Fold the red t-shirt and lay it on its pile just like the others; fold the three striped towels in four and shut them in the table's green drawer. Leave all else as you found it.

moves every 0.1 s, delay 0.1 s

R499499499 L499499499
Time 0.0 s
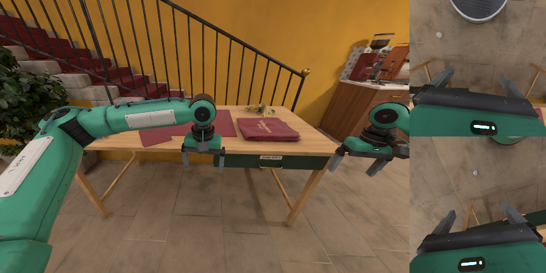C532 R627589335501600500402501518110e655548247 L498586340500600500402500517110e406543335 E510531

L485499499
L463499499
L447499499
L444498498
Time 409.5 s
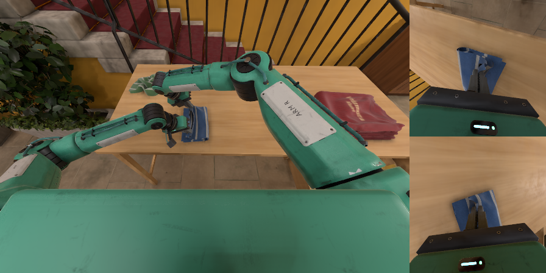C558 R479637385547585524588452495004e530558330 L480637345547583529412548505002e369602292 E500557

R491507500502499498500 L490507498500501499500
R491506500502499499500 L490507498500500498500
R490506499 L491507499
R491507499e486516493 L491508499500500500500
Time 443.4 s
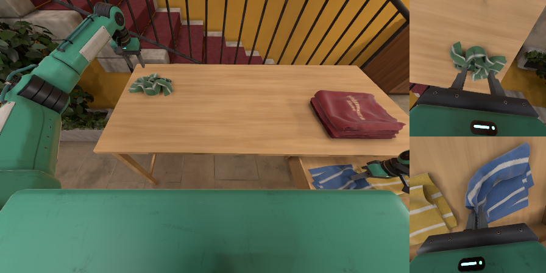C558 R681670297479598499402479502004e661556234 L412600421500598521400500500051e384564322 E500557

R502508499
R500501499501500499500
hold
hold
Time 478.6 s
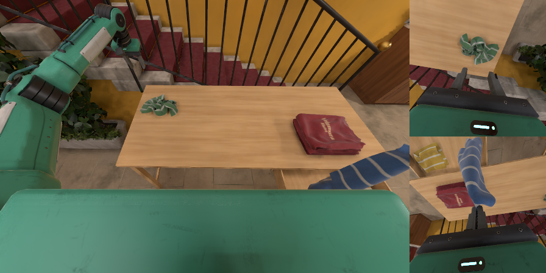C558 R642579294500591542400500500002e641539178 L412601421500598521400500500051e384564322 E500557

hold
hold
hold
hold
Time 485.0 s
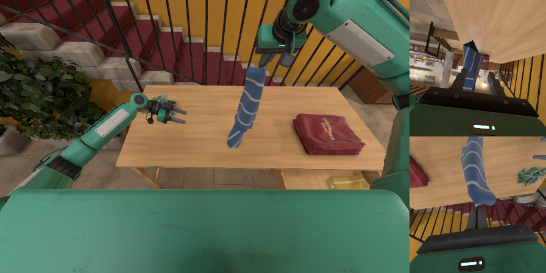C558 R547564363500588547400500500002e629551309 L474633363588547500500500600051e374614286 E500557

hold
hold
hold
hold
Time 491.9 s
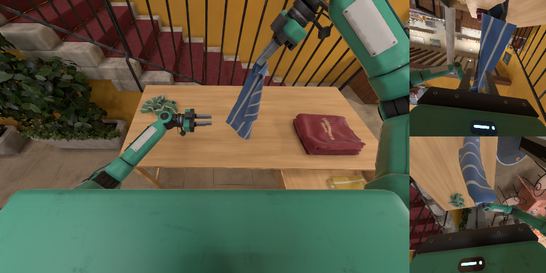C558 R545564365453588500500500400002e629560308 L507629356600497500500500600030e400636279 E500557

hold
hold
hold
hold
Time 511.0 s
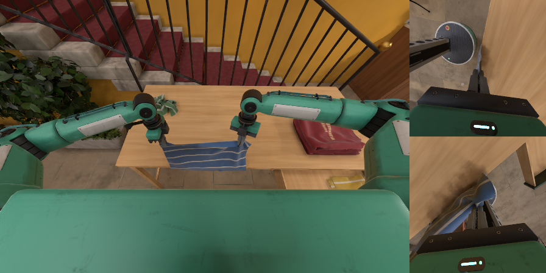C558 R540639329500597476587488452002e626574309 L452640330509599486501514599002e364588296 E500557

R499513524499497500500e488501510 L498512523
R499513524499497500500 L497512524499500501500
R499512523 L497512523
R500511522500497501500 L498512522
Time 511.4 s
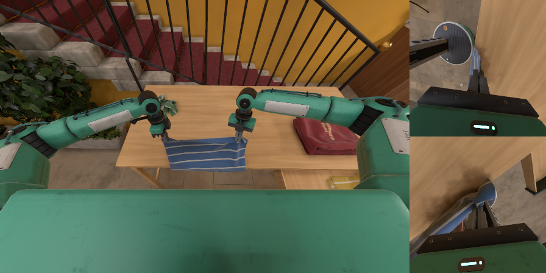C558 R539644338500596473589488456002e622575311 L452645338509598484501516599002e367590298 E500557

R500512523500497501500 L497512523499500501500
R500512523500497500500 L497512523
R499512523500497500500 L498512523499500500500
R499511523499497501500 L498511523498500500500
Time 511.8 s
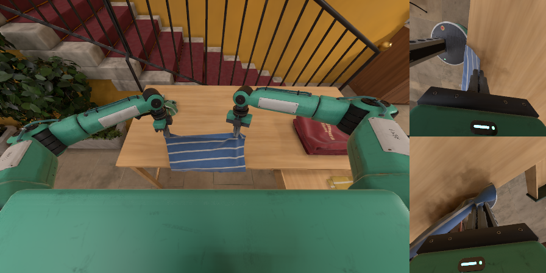C558 R539650348500596472591488460002e617577315 L451650348509598482501518598002e371592302 E500557

R499510523499497501500 L497511523
R500510523500497501500 L497510523498500501500
R499510522500498501500 L498510522498500501500
R499510521500498500500 L499510522498500500500
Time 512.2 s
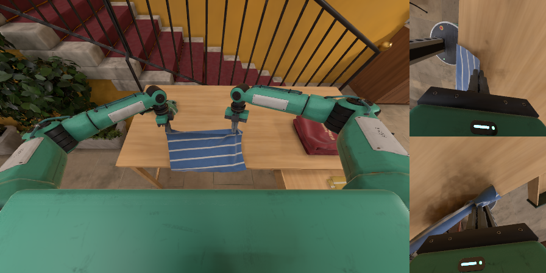C558 R538655358500596470593489464002e611580318 L450656358509597479501521598002e377593306 E500557

R499511521500497500500e479503510 L498511522498500500500
R499510522500497501500e479502510 L498510522
R500508522500497501500 L499508522499500501500
R501507521500496501500 L500507522499500501500
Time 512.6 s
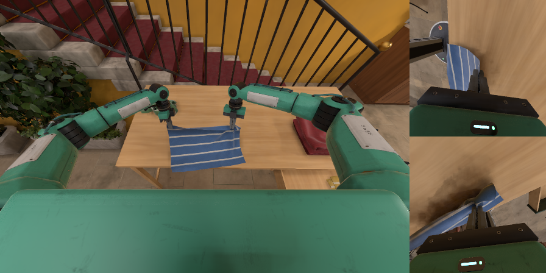C558 R538660369500595469594490468002e601582322 L450661369509597475501525597002e386595312 E500557

R501506521501496501500 L500506522499500500500
R501506522501497501500 L500506521499500500500
R501506522501496501500 L500506521499500500500
R500506521501496501500 L500506522499500501500
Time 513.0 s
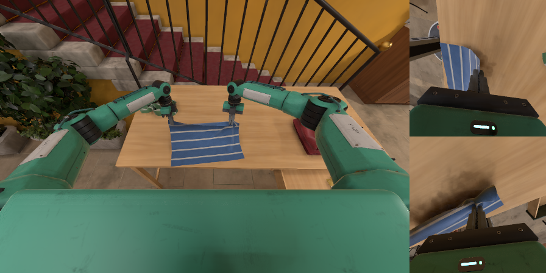C558 R538664379500595469596492474002e593584325 L450664379509596473501527596002e394595317 E500557

R500504521502497500500 L500505522
R501503521502497500500 L500503521
R501501521503496501500 L500501521
R500501519503496501500 L500501520
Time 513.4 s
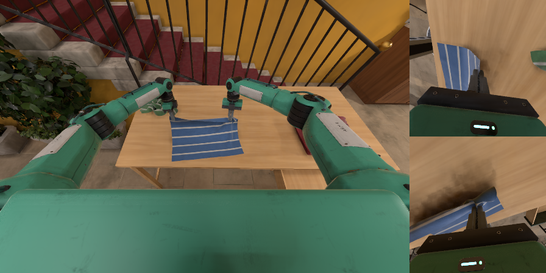C558 R538666389500596471598493479002e583585327 L450666389508596472501528596002e405594322 E500557

R500500511 L501500512500500500500
R500499503
hold
hold
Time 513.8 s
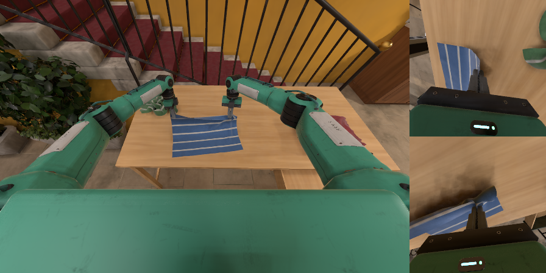C558 R538666392501596472598494480002e580585328 L450667392509596472501528596002e409593323 E500557

hold
hold
hold
hold
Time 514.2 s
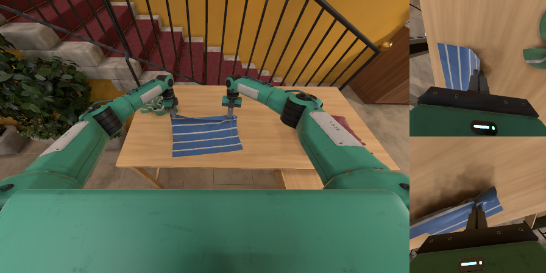C558 R538666392501596472598494480002e580585328 L450667393509596472501528596002e409593323 E500557

hold
hold
hold
hold
R501499493502498501500 L500499490505499501500e483500494
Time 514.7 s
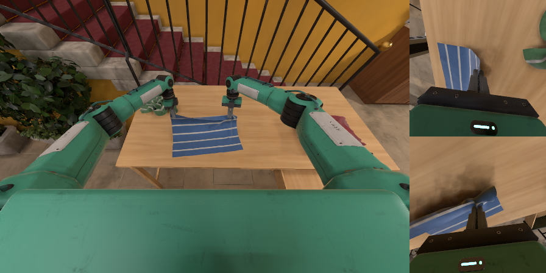C558 R538666392501596472598494480002e580585328 L450667393509596472501528596002e409593323 E500557

R501498488503496501500e515497498 L500498482510498501500
R501497486503495501500 L500497478512498501500
R500496486503494501500 L501497478512498501500
R501499486503494501500 L501499479512498501500
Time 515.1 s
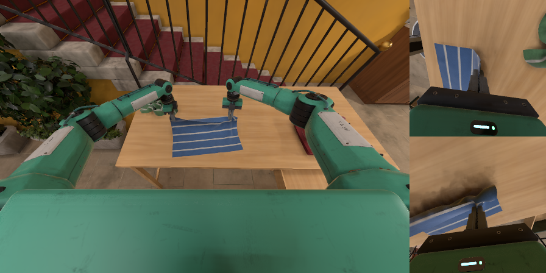C558 R538665388501597477599496486002e587584327 L450666386507599487499513599002e396594318 E500557

R502500486503495501500 L501499480512498500500
R502502483503495501500 L502502478513498500500
R502505480504495501500 L502505477513498501500
R501506478505495501500 L501507476513498501500
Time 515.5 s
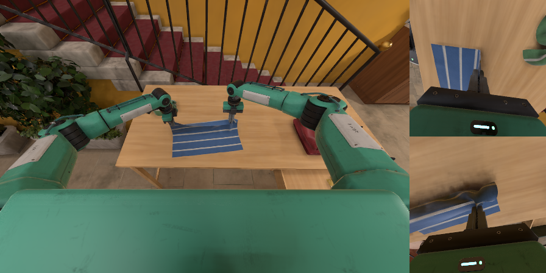C558 R538667381501599483600498495002e597584323 L451667376506599509495491600002e381596307 E500557

R502506477505496501500 L501507476514498500500
R502507478505496501500e517499492 L502507476514498500500
R501508479505495501500e514500493 L502507477513498501500
R501510479505496501500 L501510478513498501500
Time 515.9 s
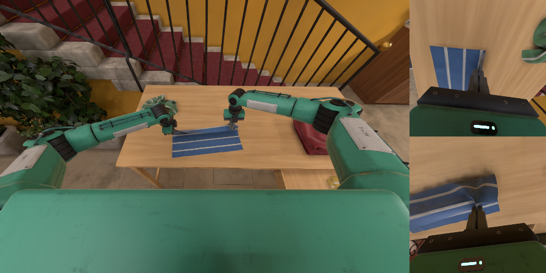C558 R539669373501600490600499501002e604584320 L451670367505596527493473596002e374599301 E500557

R502513479505497501500 L501513480513498501500
R503515480505497500500 L501514481512498501500
R501514481505496500500 L502514480512498501500
R501514480505497501500 L501515480513498501500
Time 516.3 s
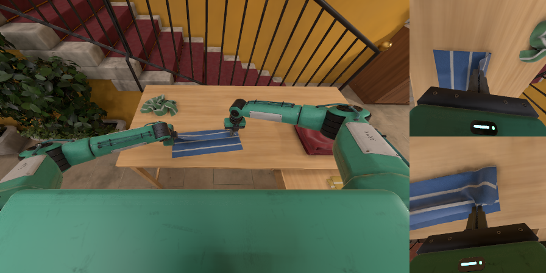C558 R539676363501600499600499506002e611587315 L452677358502589546490454588002e370605291 E500557

R501514480505497501500 L501514481513498501500
R502516482504498501500 L501515483512499501500e501514486
R502517484503499500500 L501517484511499501500
R502518485502500500500 L501517485510499501500
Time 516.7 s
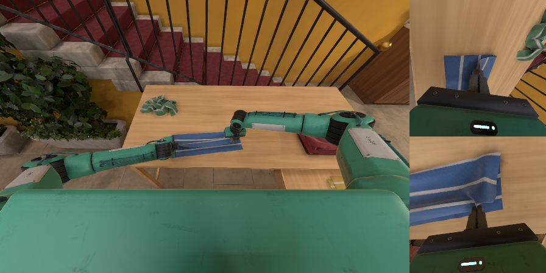C558 R540683356500600505600500509002e615590312 L452684350500579561489439578002e370612284 E500557

R501516486502500500500 L501516486509500501500
R501509491 L501509491506500501500
hold
hold
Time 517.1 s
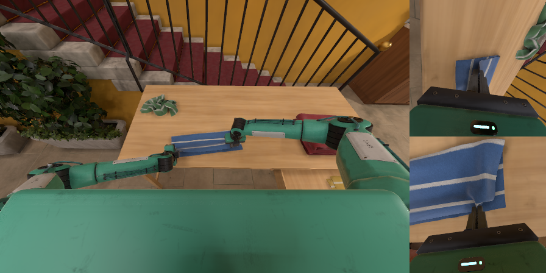C558 R540688352500600507600500509002e615593310 L452689347499573568490432573002e371616280 E500557

hold
L500499500501500500500
hold
hold
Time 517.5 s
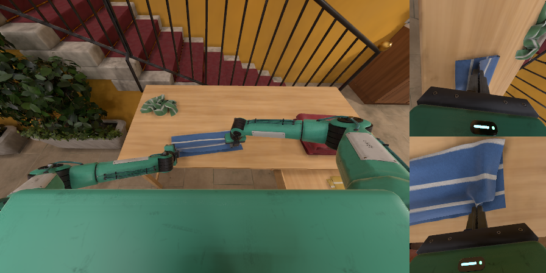C558 R540688352500600507600500509002e615593310 L452689347499573568490432573002e371616279 E500557

L500503498502500500500
L500509497503500500500
L500508497503500500500
R500500499500500500513 L500503498502500500511
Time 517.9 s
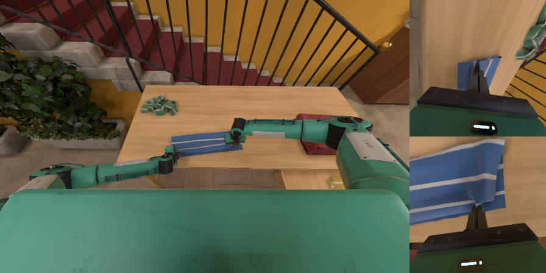C558 R540688352500600507600500509002e615593310 L452691346499571570490430571002e371617278 E500557

R502499499 L500498500
R504499499501500500515 L500495503500500500517
R506499499 L499494504
R506499499 L499494504
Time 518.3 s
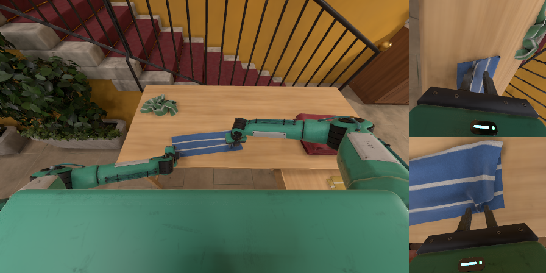C558 R542688352500600508600500509030e616592309 L452690347499570571490429570026e371617278 E500557

R504498499 L500496503
R501498499500500500503
R500491499 L500493493
R501479499 L500484484500500500505
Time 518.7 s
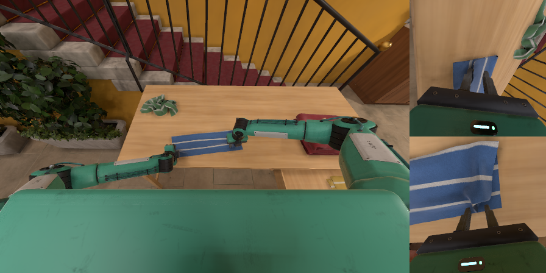C558 R543687352500600507600500509033e617591309 L452689347499571571490429570026e371617278 E500557

R501472499 L500480479
R501471499500500500504 L500480479
R497478502498500500500e499488506 L504483486498496498500e499498501
R492487508497500500500e490492510 L508488495496491495504e507503506
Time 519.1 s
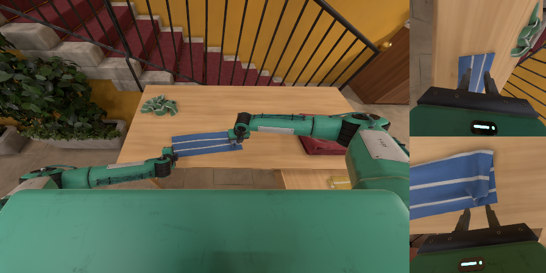C558 R543676353500600507600500509037e620587309 L452681340499571571489430570031e368615276 E500557

R488493511497499500500 L511491500495488493500e511507507
R488494512497499500500 L511492500495488492500
R489493511497500500500 L511490500495488492500
R488492510498500500504 L512490499494488492504
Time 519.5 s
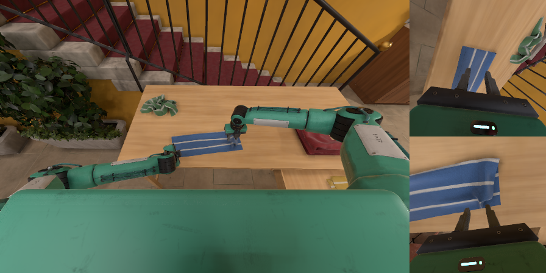C558 R538673357500600502600500510037e616585313 L457678340496576565470437572035e371617278 E500557

R488492510498500499500 L512491499494488492500
R488493510497500499500 L511491500495488492500
R488493511497500500500 L511491500495487492500
R488493511497500500503 L512491500494488493504
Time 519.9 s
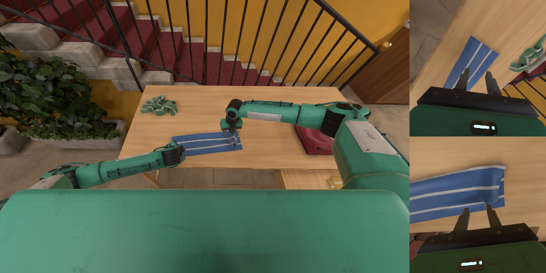C558 R532670363500600497600500510041e608585318 L462673340494583556446450568039e378622280 E500557

R488492511498499500500 L512491500494488493500
R488492510498499500500 L512491500495488492500
R488493510497500500500 L512491499495488492500
R489493510497500499500 L511491499494488492500
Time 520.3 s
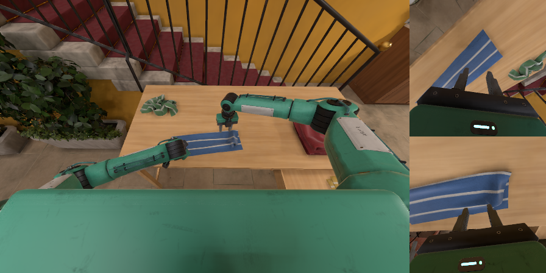C558 R528667367500600494599500510044e603584321 L467670340494587548431462562043e382625281 E500557

R492494507 L508493499496491495500e509503506
L503497499499496498503
hold
L501499499
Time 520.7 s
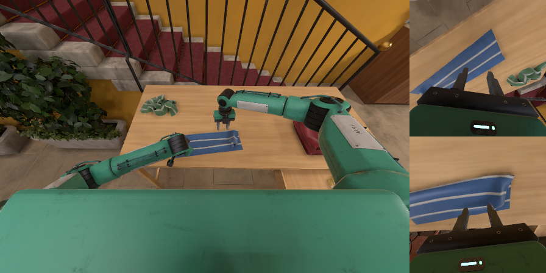C558 R525666370501600492599499511044e598584323 L470668340495590544423469555046e386627282 E500557

R500499499
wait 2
L500499499
hold
R500499499500500500503
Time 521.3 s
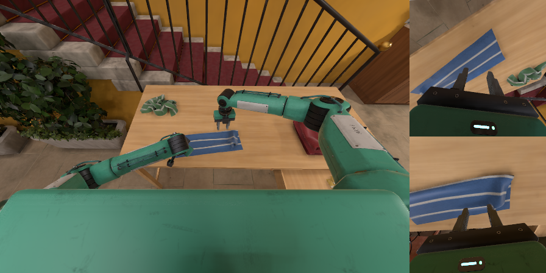C558 R525666370501600492599499511044e598584323 L470668340495590544423469556046e386627283 E500557

R496500501499500500500 L505500500498497499500
R489502503 L513501502496491496503
R485503504499500500500 L518501503496488495500
R484503504498500500504 L518502502496487495500
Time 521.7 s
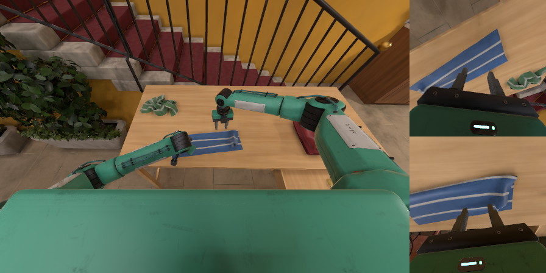C558 R521667372501600490599500511047e593585325 L474669341495592539416475548049e393630284 E500557

R484502504498500500500 L518501502495487495500
R484502505499500500500 L518501502495487495505
R484502505499500500500e477501506 L518501502495487495500
R484503504498500500504 L518501503496487495500
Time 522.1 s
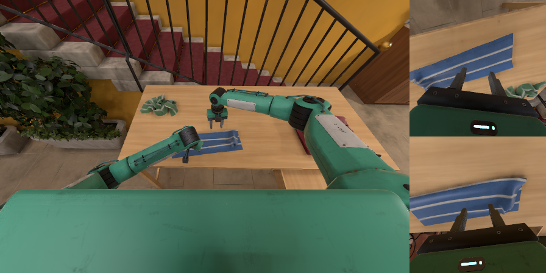C558 R514668374501599487599500511051e584586327 L482670343495595531406485531054e403634285 E500557

R485502504 L518501503496488495500
R485502504499500500500 L519502502495488495503
R486506502 L519505503495487495500
R487511499499500500503 L519510505495488496500
